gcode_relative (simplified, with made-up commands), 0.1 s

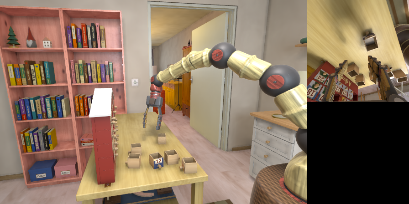R 487 -551 117, 20 25 -95, -85 53 -4, 70. Base. Camera 650 369 448, -19 -96 -19, -98 20 -2

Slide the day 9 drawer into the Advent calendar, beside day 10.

G91 G1 X-17.9 Y-15.0 Z1.2 A0.8 B0.5 C5.9 S70.1
